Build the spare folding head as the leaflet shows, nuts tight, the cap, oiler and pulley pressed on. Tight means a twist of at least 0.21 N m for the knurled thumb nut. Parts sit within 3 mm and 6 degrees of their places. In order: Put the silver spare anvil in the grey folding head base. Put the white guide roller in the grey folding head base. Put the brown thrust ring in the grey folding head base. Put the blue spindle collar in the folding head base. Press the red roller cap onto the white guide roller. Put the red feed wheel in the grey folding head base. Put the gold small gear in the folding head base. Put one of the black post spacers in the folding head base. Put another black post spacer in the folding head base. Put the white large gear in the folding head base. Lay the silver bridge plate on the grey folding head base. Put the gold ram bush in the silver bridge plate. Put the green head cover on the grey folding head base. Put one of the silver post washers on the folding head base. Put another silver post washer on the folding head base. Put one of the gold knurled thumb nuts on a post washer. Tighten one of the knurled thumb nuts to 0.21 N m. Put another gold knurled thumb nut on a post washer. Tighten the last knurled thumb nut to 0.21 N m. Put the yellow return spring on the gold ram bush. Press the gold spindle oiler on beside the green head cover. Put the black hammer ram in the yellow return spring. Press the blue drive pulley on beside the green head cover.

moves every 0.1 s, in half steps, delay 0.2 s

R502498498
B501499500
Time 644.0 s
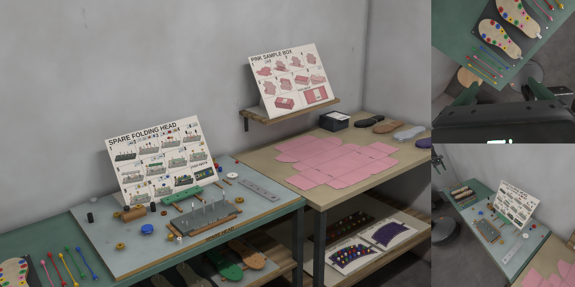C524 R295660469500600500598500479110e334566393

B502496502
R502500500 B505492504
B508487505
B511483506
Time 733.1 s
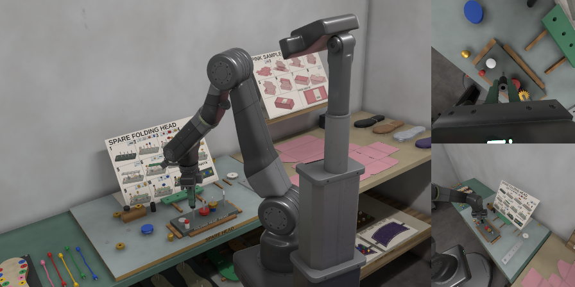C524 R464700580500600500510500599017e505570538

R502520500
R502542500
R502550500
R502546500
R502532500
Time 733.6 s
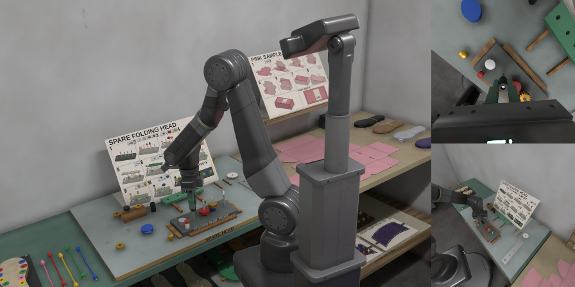C524 R464705580500600500510500599017e501572540

R502516498
R502506498
hold
hold
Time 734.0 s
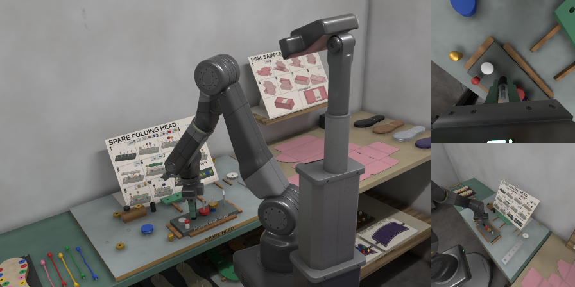C524 R464712580500600500510500599017e495575543

R502500500500502500510
hold
R502500500500500500500
hold
hold
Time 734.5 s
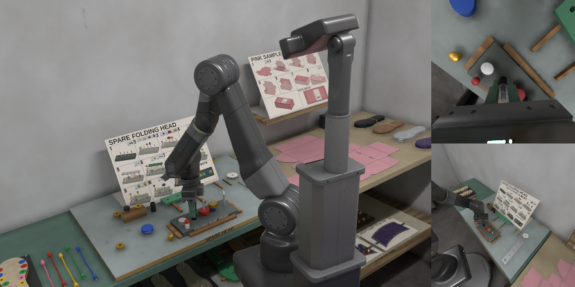C524 R464713580500600500511500599017e495575543

hold
R500484500
R500458500
R483446508
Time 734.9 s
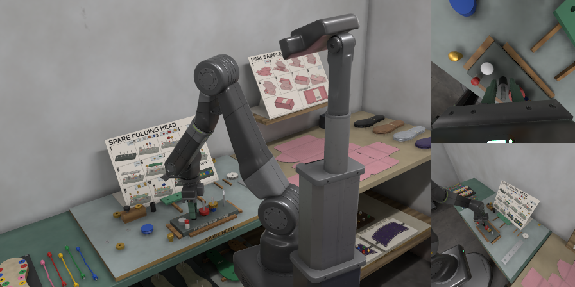C524 R464713580500600500511500599027e495575543

R450450522
R424462536500502500506
R415478545500504500500
R416490551500506500500
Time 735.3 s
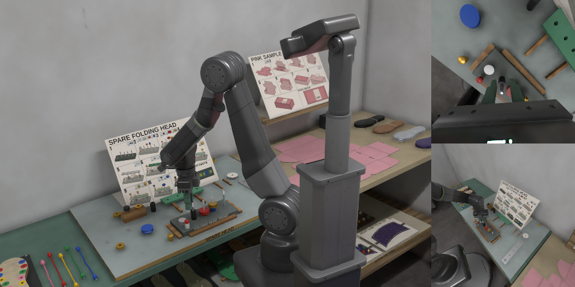C524 R459703583500600500511500599027e499572541

R416496557500506500500
R419504559500506502500
R423512558500506502500
R436520552500506500500
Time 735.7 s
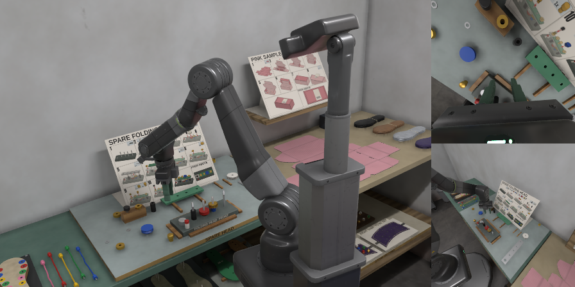C524 R439700594501600500515500599033e489579546

R451526540
R469524524502502502500
R487518510
R498510502
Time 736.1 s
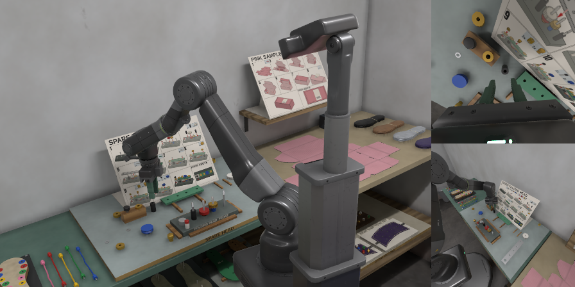C524 R424704605501600499519500598033e477589555

hold
hold
hold
hold
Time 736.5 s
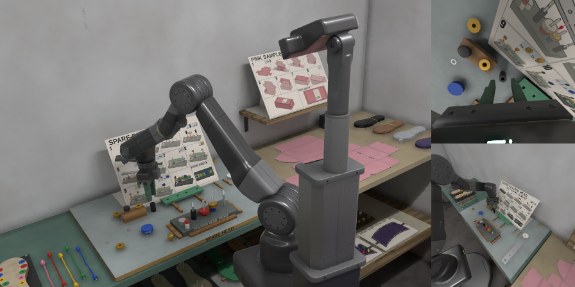C524 R422707607500600500519500598033e475591556

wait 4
R502518498
R502538498
R502544498
R504538498
R504526500
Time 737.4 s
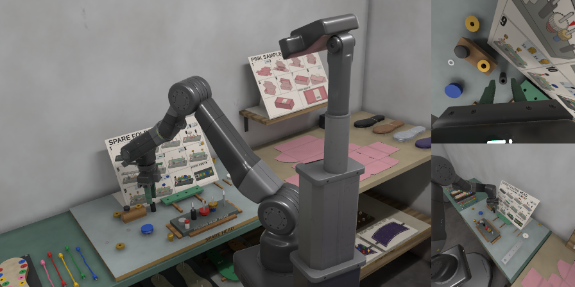C524 R422712607500600500519500598033e473593557

R502514500
R502504500
hold
R502498500500500500466
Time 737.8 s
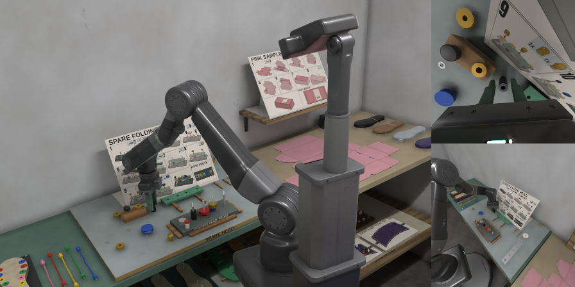C524 R422718606500600500519500598033e471596558

hold
hold
hold
hold
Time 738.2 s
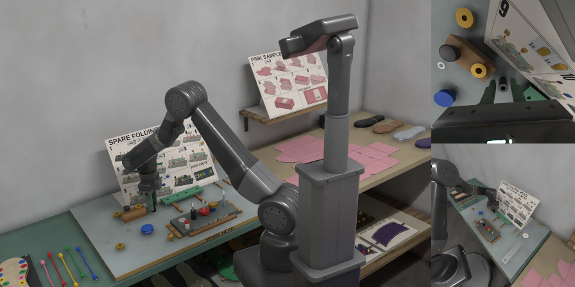C524 R422718607500600500519500598021e470596558

hold
R516474496500504500500
R533450494500510500500
R562440492500520502500
R583444490500526500500
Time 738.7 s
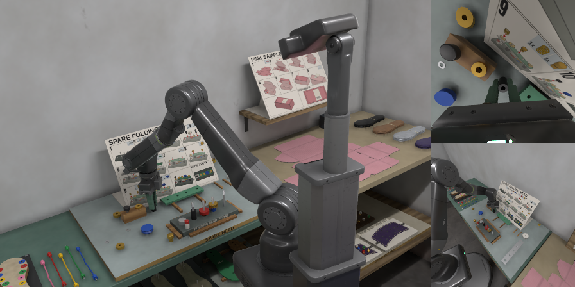C524 R424715606500600500521500598018e474592557

R596448490500530500500
R599454488498534500500
R601456487498536498500
R599458490500536498500
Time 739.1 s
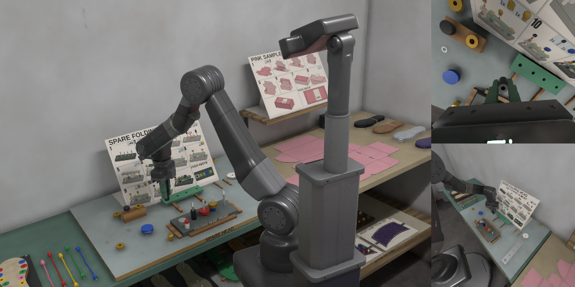C524 R440704605499600501538500593018e486583553

R601460489500534500500
R603462489500534500500
R603466489500534498500
R601472489500532498500
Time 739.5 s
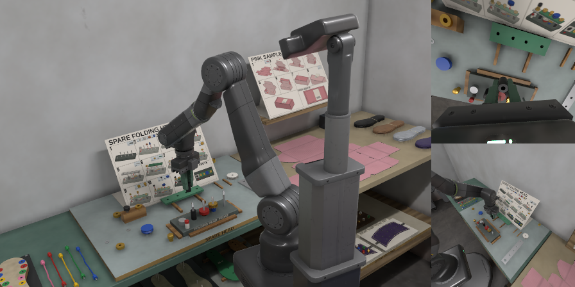C524 R462695602499600500562500579018e502573548

R595486488500528498500
R581498490500522498500
R556508493500514500500
R530514494500508500500
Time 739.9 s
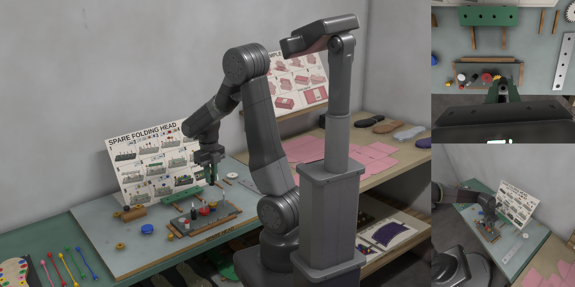C524 R484690600500600500579500562018e517568541

R512512499
R502506500
R500502500
hold
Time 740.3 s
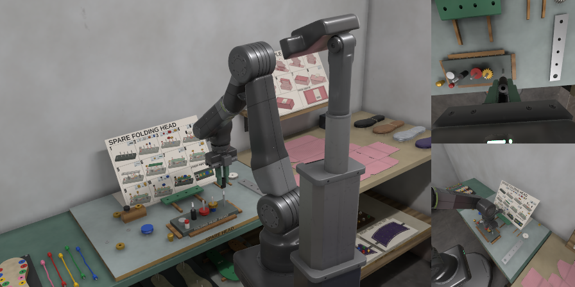C524 R492692599500600500583500556018e519567541

hold
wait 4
R500510498
R500520498
R502520498
